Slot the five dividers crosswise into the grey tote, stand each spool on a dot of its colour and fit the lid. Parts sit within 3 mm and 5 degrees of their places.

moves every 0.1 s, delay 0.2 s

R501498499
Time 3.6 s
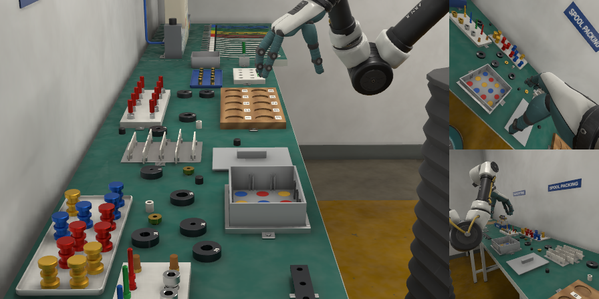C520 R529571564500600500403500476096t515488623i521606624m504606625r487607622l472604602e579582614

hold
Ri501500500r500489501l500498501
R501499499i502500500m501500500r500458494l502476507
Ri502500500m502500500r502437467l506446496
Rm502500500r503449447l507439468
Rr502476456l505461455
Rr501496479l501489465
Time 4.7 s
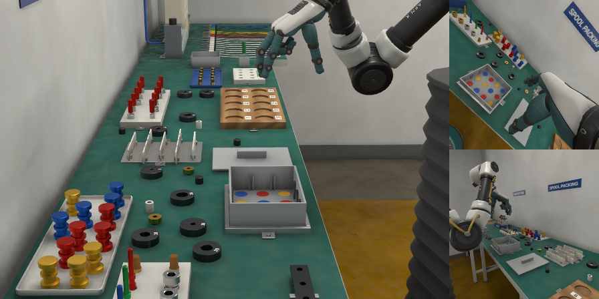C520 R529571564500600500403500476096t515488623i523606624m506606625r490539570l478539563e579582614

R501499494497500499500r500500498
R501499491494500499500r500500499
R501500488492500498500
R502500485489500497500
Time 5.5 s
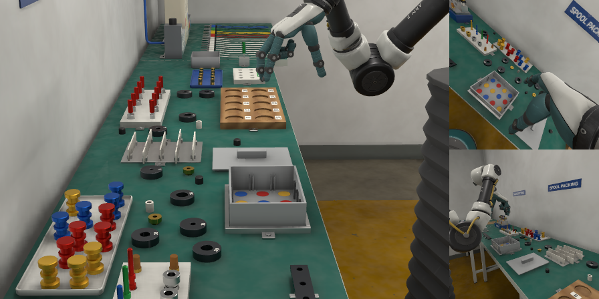C520 R529572558504599485403500477096t515488623i523606624m506606625r490540566l479539560e581583614

R506494472475503489500
R506490471473504486500
R506487471470505483500
R505483472468506480500
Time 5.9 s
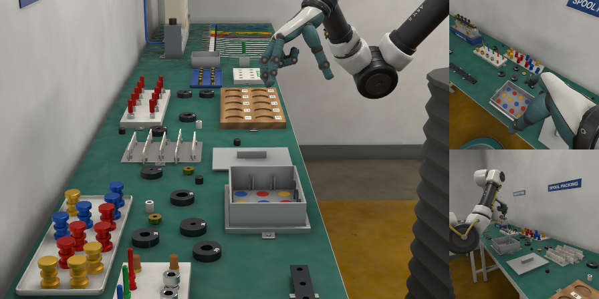C520 R531571547514590459402505479096t515488623i523606624m506606625r490540566l479539560e582584613

R504479474466508477500
R501474477464509474500
R498470482462510469500
R493467489460510465500
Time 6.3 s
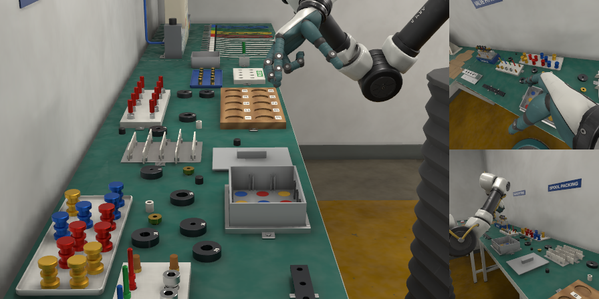C520 R533564536528562426404521481096t515488623i523606624m506606625r490540566l479539560e585586613

R486465497459511462500
R478466505457511458500
R470469515456512454500
R461475524455511451500
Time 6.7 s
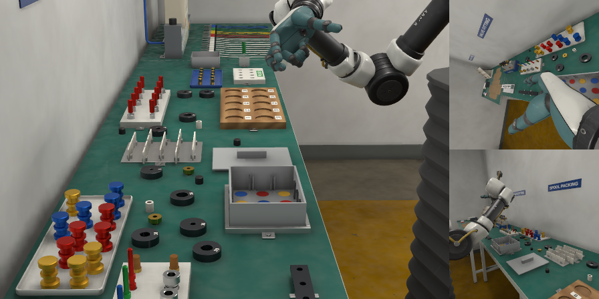C520 R530550530531504405417550475096t515488623i523606624m506606625r490540566l479539560e589588612

R453483534454511448500
R447493544453511447500
R441503554451512446500
R438511562450512448500
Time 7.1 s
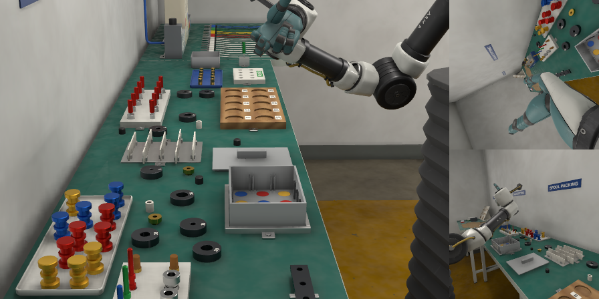C520 R515538539499440420450570449096t515488623i523606624m506606625r490540566l479539560e593591612

R437515568449514451500
R440514571451515458500
R444511571454517464500
R449508570457517470500
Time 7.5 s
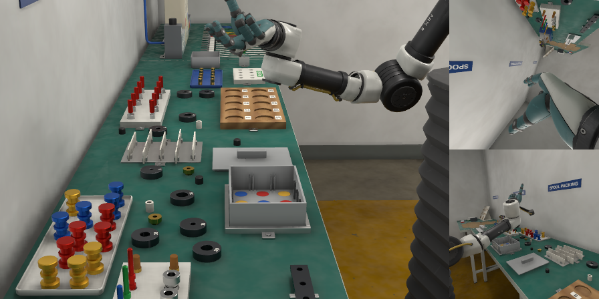C520 R490541564441425471482547413096t515488623i523606624m506606625r490540566l479539560e596592612

R456508567460517474500
R462509563461517476500
R468514559462517476500
R473517554462516476500
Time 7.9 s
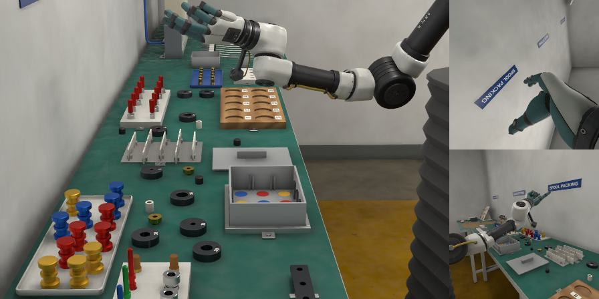C520 R469547593414455523474502404096t515488623i523606624m506606625r490540566l479539560e592590613

R479522548463515477500
R483524541464514478500
R488526535465514479500
R493527529466513479500
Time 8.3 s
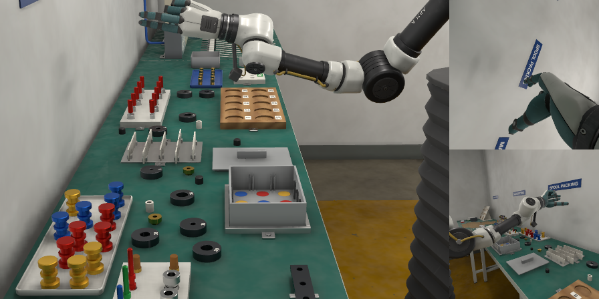C520 R457557616414502551451468419096t515488623i523606624m506606625r490540566l479539560e585586614

R497527522468512479500
R501527516470511480500
R503526511471511480500
R506524507474510481500
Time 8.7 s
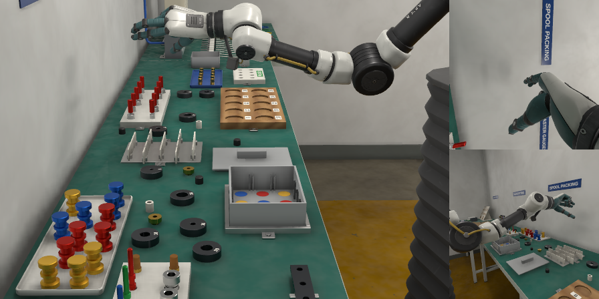C520 R454570627430548553429455447096t515488623i523606624m506606625r490540566l479539560e580582615

R508521502476509482500
R510519499478508483500
R511516497479508484500
R511513496481507485500
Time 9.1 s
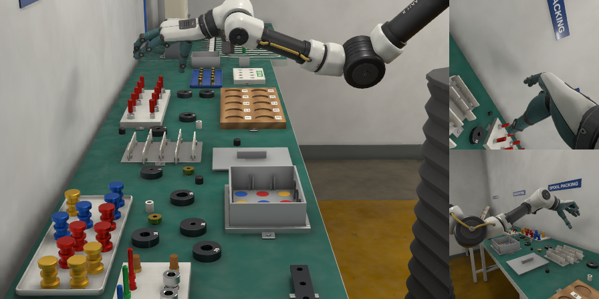C520 R456582630452580537412460473096t515488623i523606624m506606625r490540566l479539560e575578616

R511510494483506486500
R511508493486505488500
R511506493488504489500
R510505494489504490500
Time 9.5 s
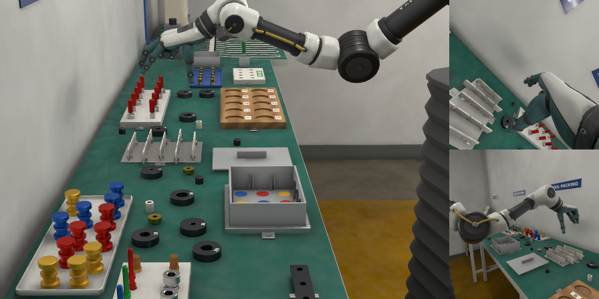C520 R461589628473594518404474490096t515488623i523606624m506606625r490540566l479539560e572575617

R509502495491503492500
R507501495493503493500
R506500496495502495500
R504500497497501497500
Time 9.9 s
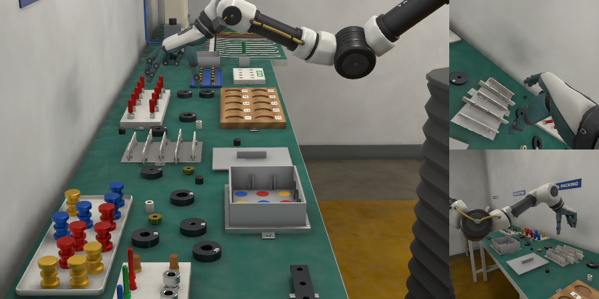C520 R465592626486599505401486498096t515488623i523606624m506606625r490540566l479539560e571573617

hold
R502498499500500499500
hold
R501497499500500500500
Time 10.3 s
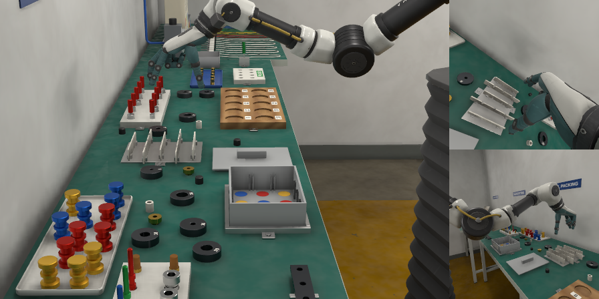C520 R466592625491600500400491500096t515488623i523606624m506606625r490540566l479539560e570572618

hold
R502499499t500504501i500494501m500495500
R502506499t500512501i500485501m500488500
R503516499i501486501m500488500
R502531499t500513500i501489500m500488500
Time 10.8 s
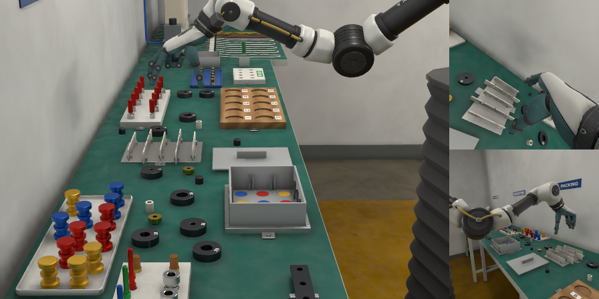C520 R466592624491600500400491500096t515489623i523604625m506605625r490540566l479539560e570572617

R502542499t500512500i500489500m500488500
R501547499t500513500i500489500m500488500
R502545499t500513500i500489500m500488500
R501534499500500501500t500512500i500488500m500488500
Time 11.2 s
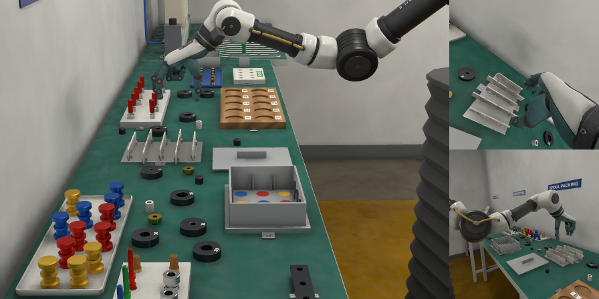C520 R466603624491600500400491500069t515505624i524587626m506589625r490540566l479539560e572575616

R502524499t500510500i500488500m500488500
R501513499t500509500i500487500m500488500
R502508499t500509500i500494500m500488500
R501502499t500510500i500494500m500495500
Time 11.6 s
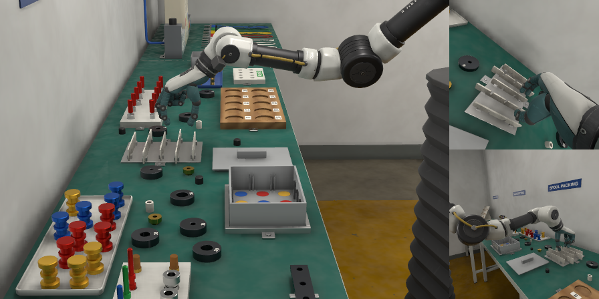C520 R466617624491600500400491500039t515519624i524572626m506574625r490540566l479539560e574578614

Rt500503500m500495500
Rt500504500
Rt500502499i500497499m500498499
Rt501509498i499495498m500495498r500500498l500500498
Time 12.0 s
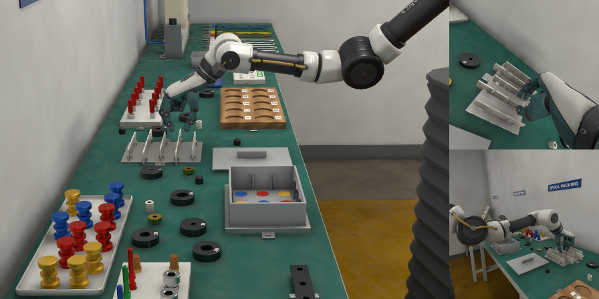C520 R467620624491600500400491500019t515529624i524563626m506564626r490540566l479539560e574578613

Rt500502500i500499500m500499500r500500499l500500499
Rt500506498i499497499m500497499r500500499l500500499
R502496499t500509497i499496499m500496498r500500497l500500497
Rt499498501i500502501m500502501r500500501l500500501
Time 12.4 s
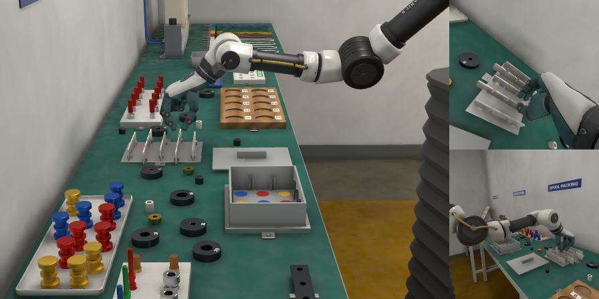C520 R467620624491600500400491500010t516535623i523559625m506559624r490540565l479539559e574578613

R502496499i501504501
Rr500500502l500500502
Rt500497501
hold
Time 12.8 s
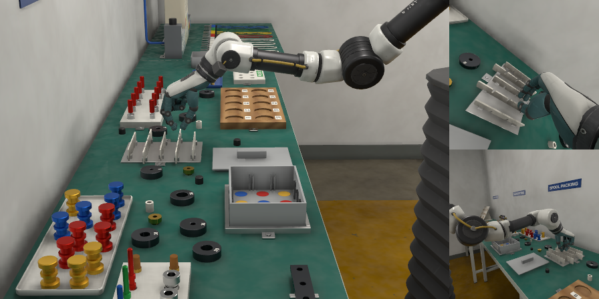C520 R467619624491600500400491500010t515535624i523560625m506560625r490540565l479539559e575578614

R501499499
R501506499
R500514499500499500500
R500519499
R500517499
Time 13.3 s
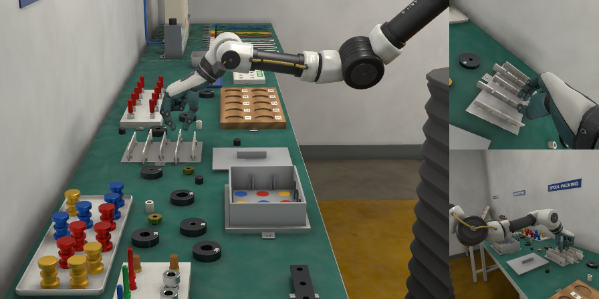C520 R467620624491600500400491500014t515532625i524561625m506561626r490540566l478539559e575578613

R501511498
R501503499500500500500
hold
hold
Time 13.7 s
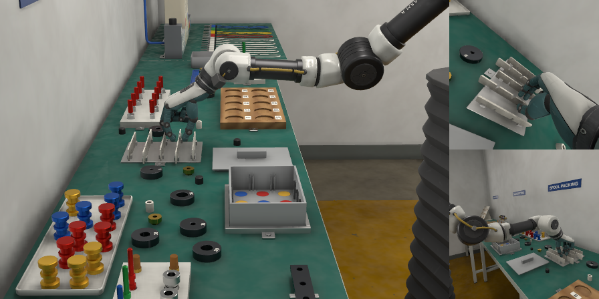C520 R466627624491600500400491500014t515532625i524561625m506561626r490540566l478539559e574579612

hold
Rt500506500i500496500m500494500
hold
Rt500506500i500495500m500494500
Rt500505500i500495500m500494500
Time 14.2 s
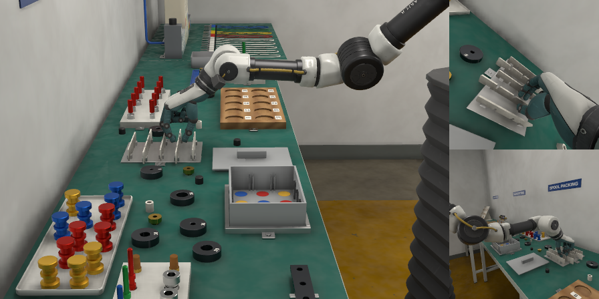C520 R466627624491600500400491500013t515533625i524561625m506560626r490540566l478539559e574578612

Rt500505500i500495500m500495500
Rt500501499i500495500m500499499
Rt501505498i499499499m500497498
Rt501510496i499498498m500496497r500501499l501500499
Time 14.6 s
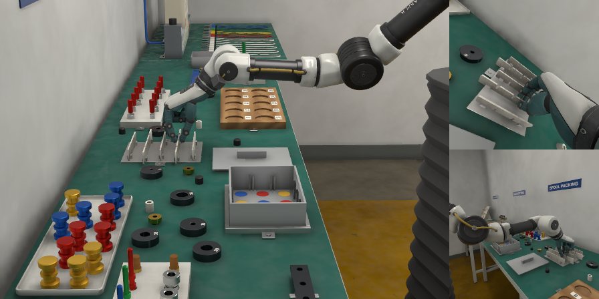C520 R466627624491600500400491500001t515539625i524555626m506554627r490540566l478539559e574578612

Rt501515495i499497498m500494497r500500497l501500497
Ri499496498
R501493499t501512496i499495498m499493497r500500497l501500497
R501485499r500500497l501500498
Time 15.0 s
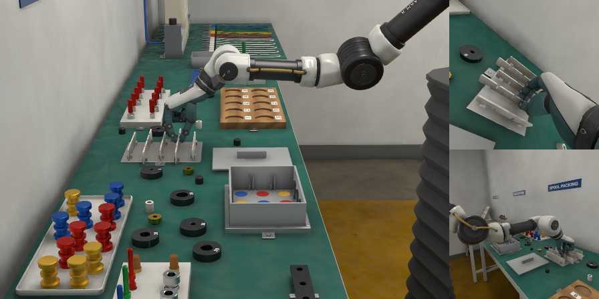C520 R466627624491600500400491500000t515540624i524554625m507554625r490540565l479539558e574578612

R502475497500502500500r500500497l500500498
R504468494500506500500r500500497l500500498
R506469489500512500500
R507477485500517500500r500501497l500501498
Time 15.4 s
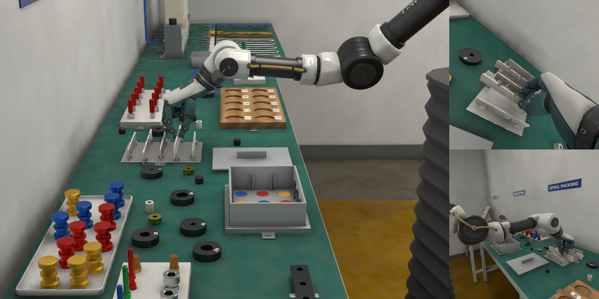C520 R466623624491600500400491500000t515540624i524554625m506553626r490540561l479539555e574578612

R508487482500520500500
R508491482500521500500
R509492482500521500500r499501499l500501499
R509492483501521500500
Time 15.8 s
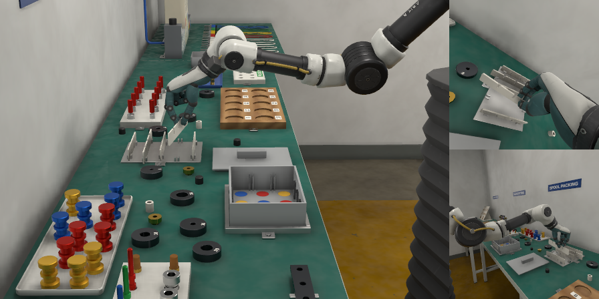C520 R468614619491600501402491519000t515540624i524554625m506553626r491540558l479540553e576581608

R509492482501521499500
R508492482500520499500r500501499l500501499
R508492482500520500500
R508492482500520500500
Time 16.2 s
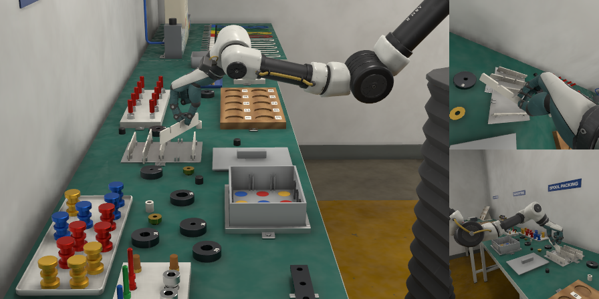C520 R471612613492600504411491545000t515540624i524554625m506553626r490541557l478541552e576583599

R508493482500520500500
R508492482500520500500
R507493485500518500500
R506494488501514499500
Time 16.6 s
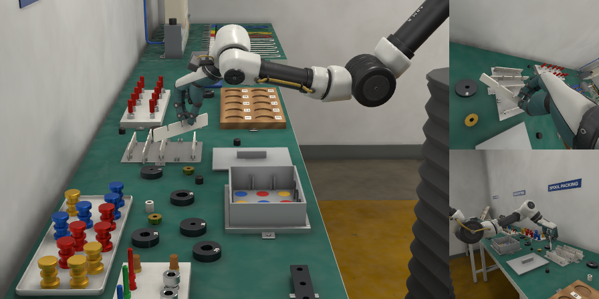C520 R474610607493600505426492567000t515540624i524554625m506553626r490542556l478542551e574583589

R504496493500509499500
hold
R502498499500501500500
hold
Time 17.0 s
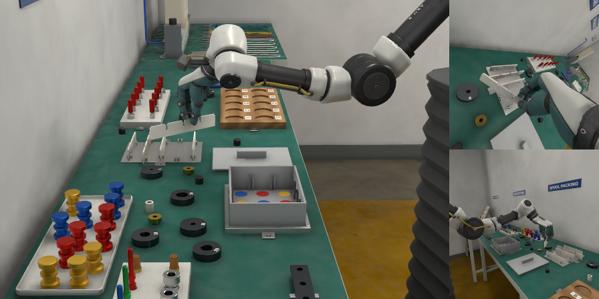C520 R476608602495600507440492580000t515540624i524554625m506553626r490542556l478542551e572581582

hold
hold
B498498504
B494495510
B490490519
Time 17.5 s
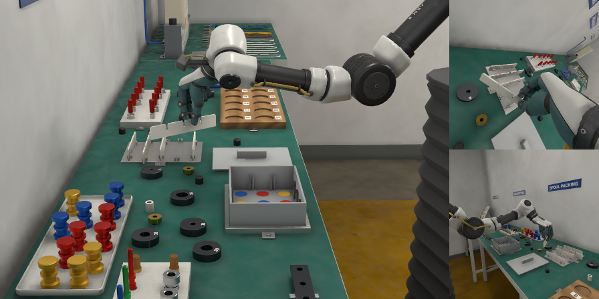C520 R476608602495600507441492580000t515540624i524554625m506553626r490542556l478542551e572581582

B486486526
B482481534
B478478540
B475474547
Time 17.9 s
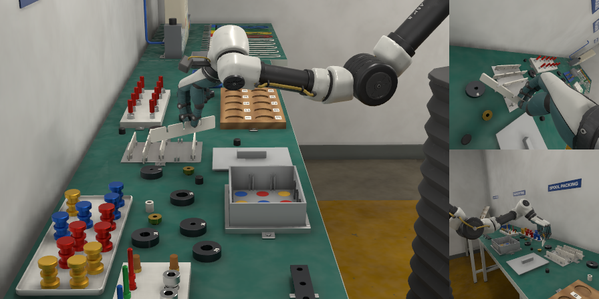C520 R476608597495600506436492576000t515540624i524554625m506553626r490542556l478542551e573581583

B473471552
B470468558
B467465562
B465463566
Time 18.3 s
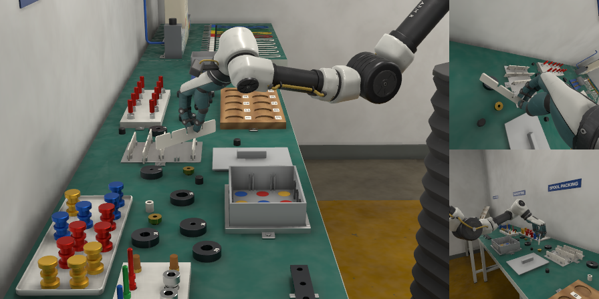C520 R478608588494600506426492567000t515540624i524554625m506553626r490542556l478542551e575581587

B465461569
B464460572
B463460572
B463460572
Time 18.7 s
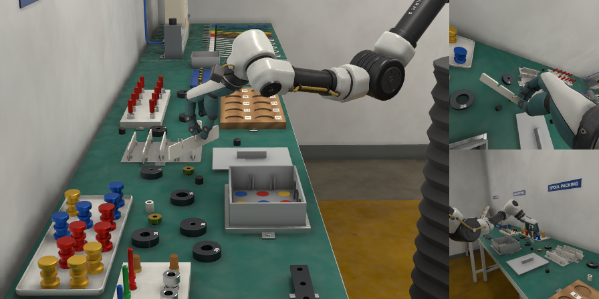C520 R483608575493600504415492552000t515540624i524554625m506553626r490542556l478542551e578581592

B464460571
B465461569
B465463567
B467465563
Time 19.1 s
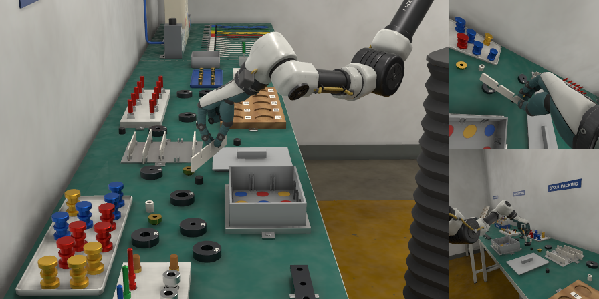C520 R490608562492600503406492533000t515540624i524554625m506553626r490542556l478542551e580580598

B469467559
B472470554
B475473549
B478477543
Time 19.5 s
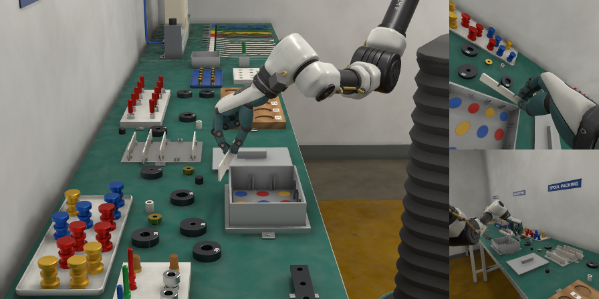C520 R499608552492600502402492516000t515540624i524554625m506553626r490542556l478542551e581580604

B481481535
B484485529
B489489521
B493493514
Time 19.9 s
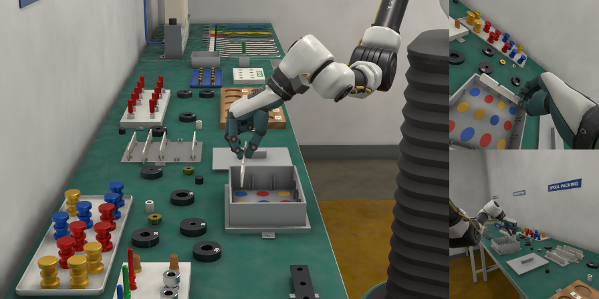C520 R505608546492600501400492504000t515540624i524554625m506553626r490542556l478542551e581580608

hold
hold
hold
R503498497501498501500 B500500501
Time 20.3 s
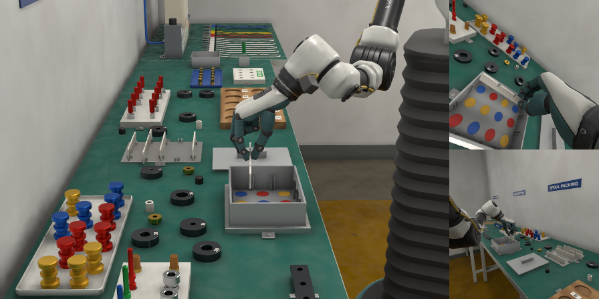C520 R507608545492600500400492501000t515540624i524554625m506553626r490542556l478542551e581580609

R505499495501497501500
R506501494501497501500
R504505496
R503506498
